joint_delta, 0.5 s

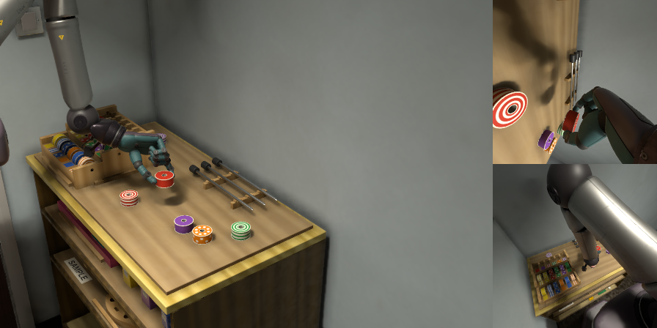R joints -21 63 -14 121 45 -52 -56, 482 -105 97, 10 -80 -58, 98 17 -6, 27, tips 15 16 124, 15 72 126, 7 44 67, -10 41 60, -21 40 55. Torso joints 720. Base. Camera -114 -1224 784, 54 70 -46, 79 -61 0

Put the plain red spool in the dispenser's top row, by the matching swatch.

R467325558501626672429485t501508499i501493499m500500499r499501499l500501499 B500500500
